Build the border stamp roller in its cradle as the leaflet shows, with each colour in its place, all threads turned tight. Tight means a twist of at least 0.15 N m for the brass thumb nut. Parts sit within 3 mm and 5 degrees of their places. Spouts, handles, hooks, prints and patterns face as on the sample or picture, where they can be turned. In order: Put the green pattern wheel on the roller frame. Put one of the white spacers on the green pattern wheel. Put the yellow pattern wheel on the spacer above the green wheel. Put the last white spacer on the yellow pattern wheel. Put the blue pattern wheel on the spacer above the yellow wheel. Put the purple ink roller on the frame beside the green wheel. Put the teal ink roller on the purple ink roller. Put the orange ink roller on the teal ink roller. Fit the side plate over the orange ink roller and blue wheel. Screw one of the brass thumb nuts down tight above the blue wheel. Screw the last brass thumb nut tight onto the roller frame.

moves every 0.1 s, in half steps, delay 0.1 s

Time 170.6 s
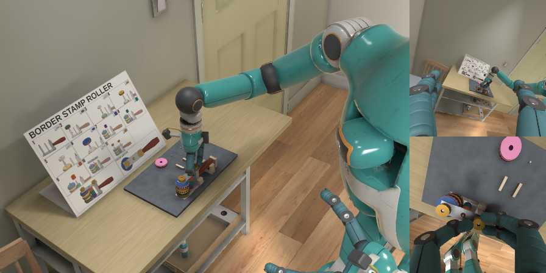C539 R480735505500600500528500596011t500485629i512512630m488513630e538689550 L529652373431507572563457565126t500575645i512426647m488426647e629694330

R498500499500566500500
R500500500500524500500
Rt500504498i500497498
Rt500503499i500497499m500497499
Rt500502499i500498499m500498499
Rt500501500i500499500m500499500
Rt500499500i500501500m500501500
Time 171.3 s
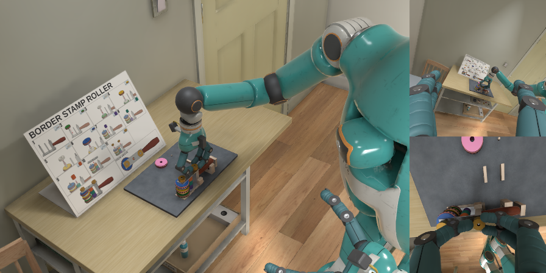C539 R480735505500600500564500577012t500484629i512512631m488514631e540695544 L529652373431507572563457565126t500575645i512426647m488426647e629694330

Rt500498500i500502500m500502500
Rt500497500i500503500m500503500
Rt500496500i500504500m500504500
Rt500496500i500507500m500505500
hold
Ri500504500
hold
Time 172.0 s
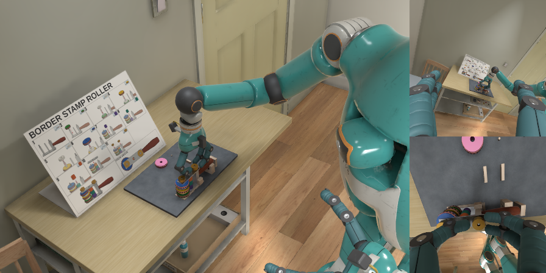C539 R480735505500600500564500577023t500479629i512519631m488519631e540695545 L529652373431507572563457565126t500575645i512426647m488426647e629694330

hold
hold
R499498497500452500500t500499501
R499496497502402501500
R501498498502386501500
R503498499500388500500e484454537
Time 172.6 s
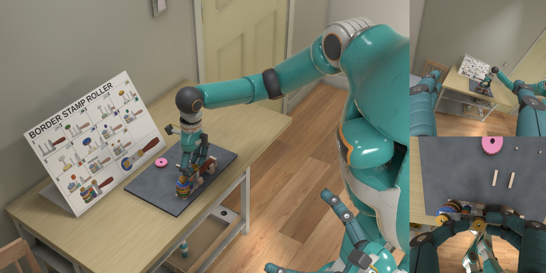C539 R480735505500600500532500595025t500478630i512521631m488520631e539691548 L529652373431507572563457565126t500575645i512426647m488426647e629694330

R502498501500388500500
R502500501500386500500
R500500500500386500500
R500500500502386501500
R501500503502386501500
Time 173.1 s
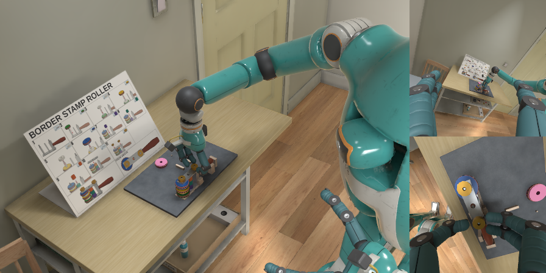C539 R480735505500600500432500573025t500478630i512521631m488520631e535680556 L529652373431507572563457565126t500575645i512426647m488426647e629694330

R501500503500388500500
R499498502500388500500
R499498502500386500500
R500500500500386500500
R500500500500386500500
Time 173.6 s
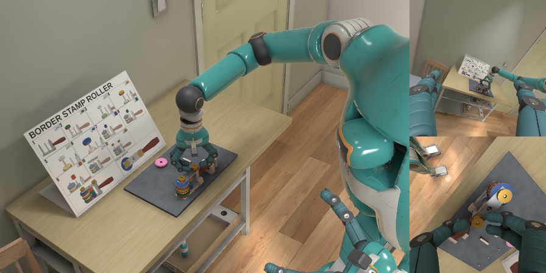C539 R480734506500600500403500475025t500478630i512521631m488520631e531670560 L529652373431507572563457565126t500575645i512426647m488426647e629694330

R497500501500386500500
R499500502502388501500
R499500502502388501500
R498500499500386500500
R497500501500386500500
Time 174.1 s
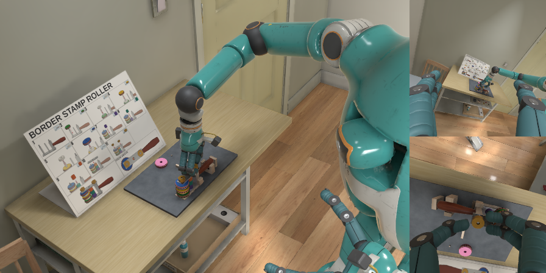C539 R480735506500600500477500403025t500478630i512521631m488520631e528663561 L529652373431507572563457565126t500575645i512426647m488426647e629694330

R498500499500386500500
R500500500500388500500
R500500500499388502500
R498500499501386503500
R498500499502386501500
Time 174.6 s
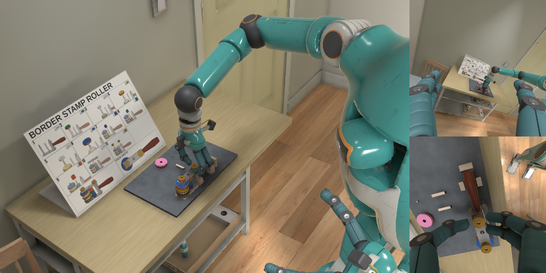C539 R479735506500600500575500434025t500478630i512521631m488520631e526657561 L529652373431507572563457565126t500575645i512426647m488426647e629694330

R499500497500386500500
R500500500500394500500
R500502500502436501500
R500504500500476500500
hold
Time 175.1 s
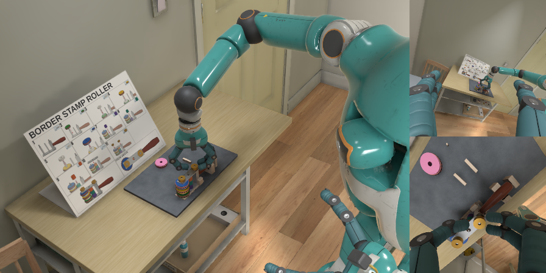C539 R479735506500600500598500521025t500478630i512521631m488520631e524654561 L529652373431507572563457565126t500575645i512426647m488426647e629694330

hold
hold
R500500500500502500500t500506500i500495500m500495500
hold
R500500500500502500500i500495500m500495500
Rt500503500i500495500m500495500
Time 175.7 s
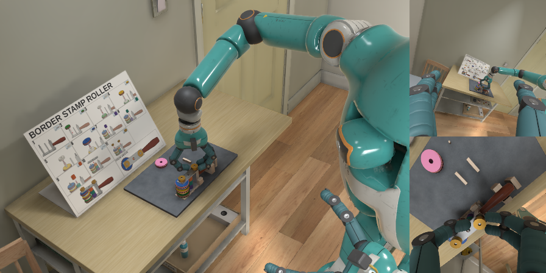C539 R479735506500600500598500522019t500482630i512518631m488517631e524654561 L529652373431507572563457565126t500575645i512426647m488426647e629694330

R501500498500502500500t500502500i500495500m500500499
R500500500500510500500t500503500i500498500m500501500
R500500500500544500500t500500499i500499499m500498499
R500502500500582500500t500501497i500498498m500496498
R502502501500602500500m500496499
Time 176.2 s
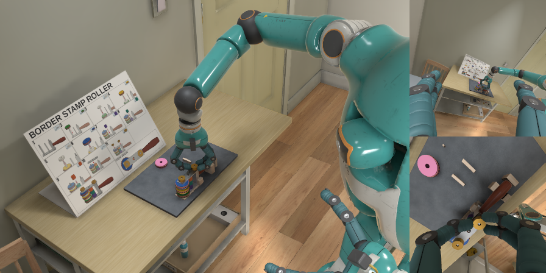C539 R479735506500600500600500507014t500485630i512515631m488516631e525655561 L529652373431507572563457565126t500575645i512426647m488426647e629694330

R499500502500606500500t500502498
R499498502498606499500t500503499i500497499
R501498503498606499500m500497499
R502500501500608500500t500504498i500496498
R502500501501608498500m500496498
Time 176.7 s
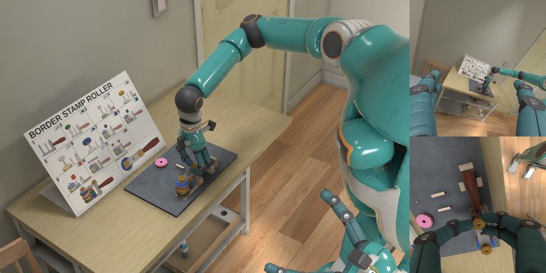C539 R480735506500600500560500420013t500484629i512514630m488514630e527658561 L529652373431507572563457565126t500575645i512426647m488426647e629694330

R502500501498608499500t500505498i500495498m500495498
R503500499498608499500
R503498499500606500500
R503500499500608500500
R503500499498608499500
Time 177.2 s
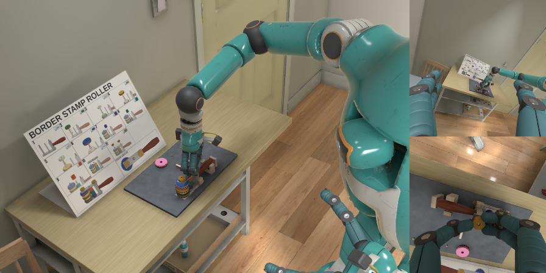C539 R480735506500600500463500407011t500485629i512513630m488513630e529663561 L529652373431507572563457565126t500575645i512426647m488426647e629694330

R503500499498602499500
R500500500500564500500
hold
R500498500
R500498500500500500500
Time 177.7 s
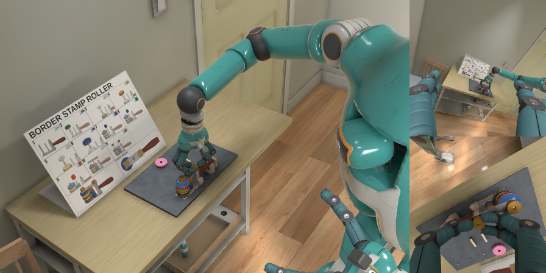C539 R480735506500600500412500452011t500485629i512513630m488513630e531667561 L529652373431507572563457565126t500575645i512426647m488426647e629694330

hold
Rt500506497i500494497m500494497
Rt500512493i500490494m500490494
R500500500500502500500t500517489i500486492m500486492
Ri500486492
R500498500500502500500i500485492m500486493
Rt500516490
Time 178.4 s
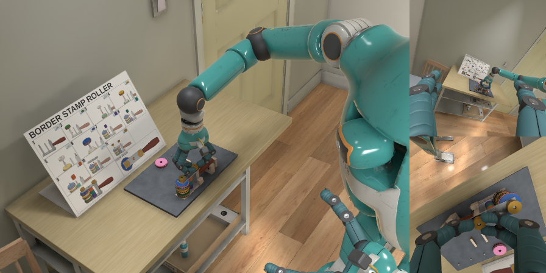C539 R481735506500600500412500453009t500486628i512513630m488512630e531667561 L529652373431507572563457565126t500575645i512426647m488426647e629694330

R501498498500510500500
R501498498500548500500
R501500498498580499500e511528492
R500500500498558499500
R502500501500520500500
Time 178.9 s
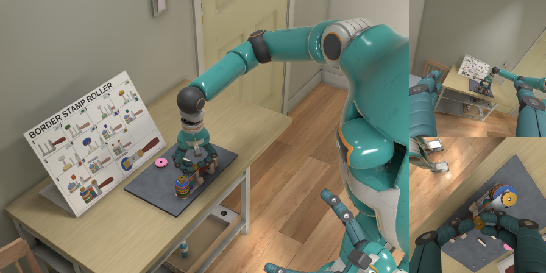C539 R481735506500600500401500485009t500486629i512512630m488512630e532671560 L529652373431507572563457565126t500575645i512426647m488426647e629694330

hold
hold
R500498500500548500500
R501498498498590499500
R501498498498566499500
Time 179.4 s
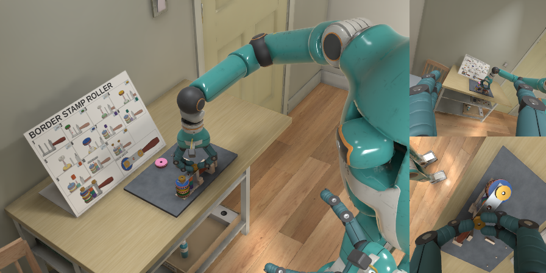C539 R481735506500600500400500508009t500486629i512512630m488512630e533673559 L529653373431507572563457565126t500575645i512426647m488426647e629694330

R500500500
hold
hold
R500498500500532500500
R500498500500558500500
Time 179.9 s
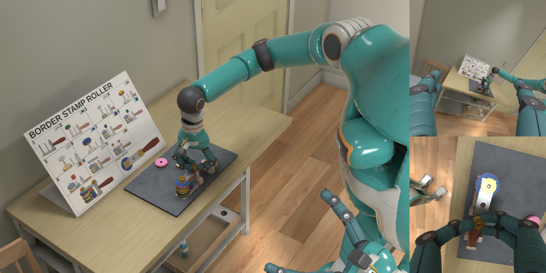C539 R481735506500600500407500536009t500486629i512512630m488512630e534675558 L529652373431507572563457565126t500575645i512426647m488426647e629694330

R501500498500542500500
hold
hold
R500498500500532500500
R500498500500558500500
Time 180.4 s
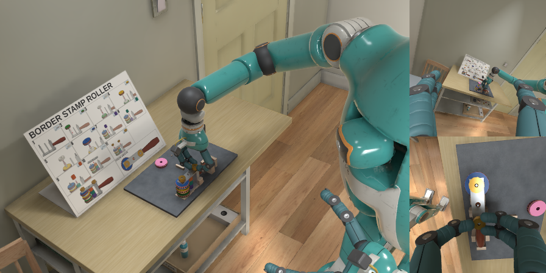C539 R481735506500600500420500561009t500486629i512512630m488512630e535678557 L529652373431507572563457565126t500575645i512426647m488426647e629694330

R500498500500542500500i500485491m500486491
hold
hold
R500498500498532499500
R500498500498558499500
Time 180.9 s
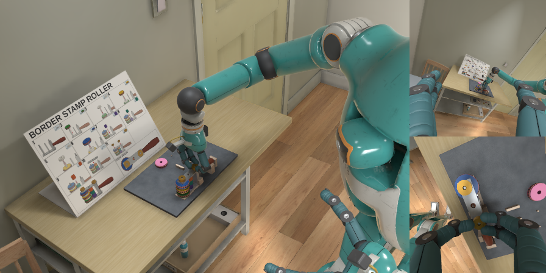C539 R481735506500600500440500580009t500486629i512512630m488512630e536681556 L529652373431507572563457565126t500575645i512426647m488426647e629694330

R500498500500542500500
hold
hold
R502500501500520500500
R502498501500536500500
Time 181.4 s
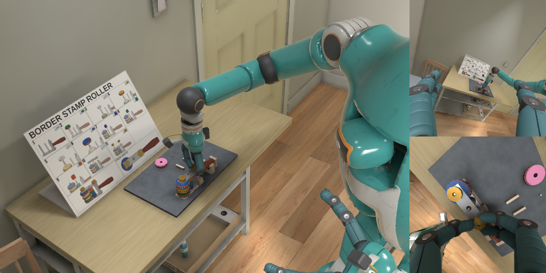C539 R481735505500600500465500593009t500486629i512511630m488512630e537684554 L529652373431507572563457565126t500575645i512426647m488426647e629694330

R502498501500526500500
R502500501500510500500
hold
hold
R502498501500520500500
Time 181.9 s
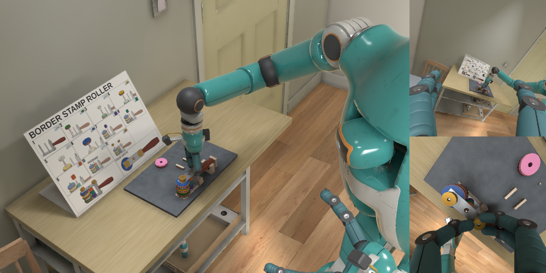C539 R481735505500600500481500598008t500486629i512510630m488513630e537685553 L529652373431507572563457565126t500575645i512426647m488426647e629694330

R502498501500536500500
R502500501500526500500
hold
R502498501500504500500
hold
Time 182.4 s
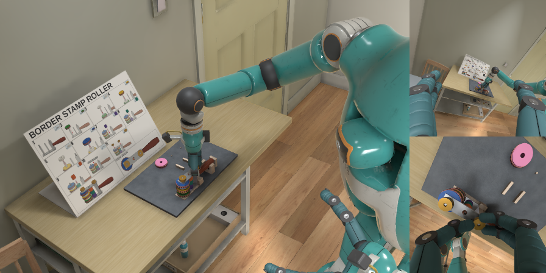C539 R480735505500600500498500600008t500486629i512510630m488513630e538687552 L529652373431507572563457565126t500575645i512426647m488426647e629694330

hold
Rt500512493i500491494m500487493
Rt500504498i500497498m500495498
Rt500499500i500501500m500501500
Rt500498500i500502500m500502500
Rt500497500i500503500m500503500
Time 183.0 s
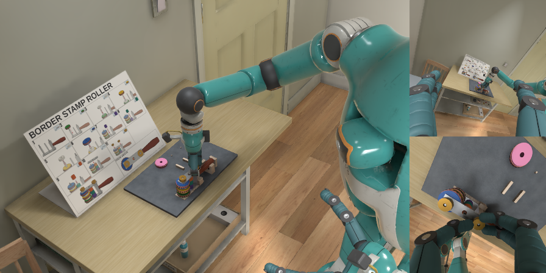C539 R481735505500600500499500600010t500485630i512510630m488514631e538687552 L529652373431507572563457565126t500575645i512426647m488426647e629694330

Rt500497500i500505500m500503500
Rt500494500i500510500m500506500
Ri500511500m500504500
Rt500498500i500510500
Ri500504500
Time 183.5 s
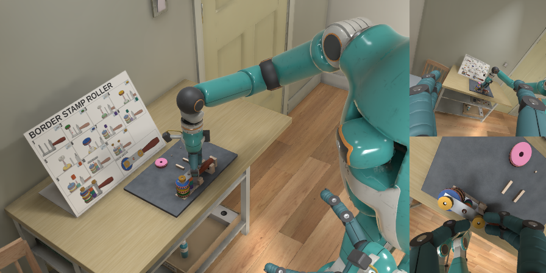C539 R481735506500600500499500600023t500479630i512519630m488519631e538687552 L529652373431507572563457565126t500575645i512426647m488426647e629694330

Ri500499501
hold
hold
R498498499500452500500i500499500
R496496498500404500500
R498496499500390500500
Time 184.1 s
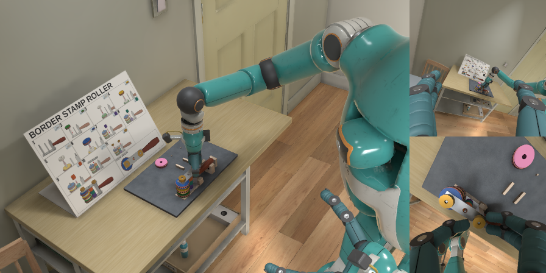C539 R481735505500600500485500599025t500479630i512521631m488520631e537686553 L529653373431507572563457565126t500575645i512426647m488426647e629694330

R500498500500388500500
R502500501500388500500
R502500501499388502500
R499500502499388502500
R499500502502388501500
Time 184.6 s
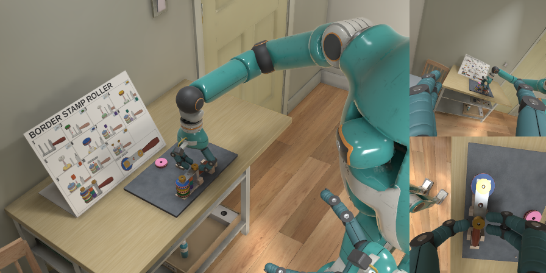C539 R481735505500600500407500535025t500479630i512521631m488520631e534675558 L529652373431507572563457565126t500575645i512426647m488426647e629694330

R499500502502388501500
R499500502500394500500
R500502500500434500500
R500504500
hold
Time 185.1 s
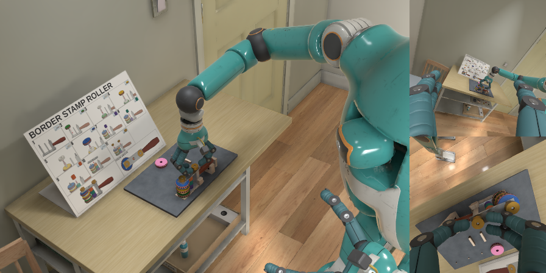C539 R480735506500600500415500447025t500479630i512521631m488520631e531668560 L529652373431507572563457565126t500575645i512426647m488426647e629694330

hold
hold
Rt500505500i500495500m500495500
hold
Ri500495500m500495500
Rt500501500i500495500m500495500
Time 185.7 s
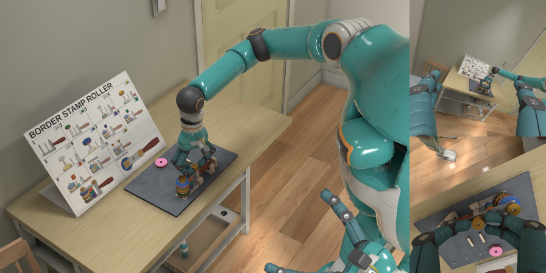C539 R480735506500600500416500446019t500482630i512518631m488517631e531668560 L529652373431507572563457565126t500575645i512426647m488426647e629694330

Rt500498500i500495500m500495500
Ri500495500m500495500
Ri500495500m500500499
Rt500501499i500499499m500499499
Rt500508496i500495496m500494496
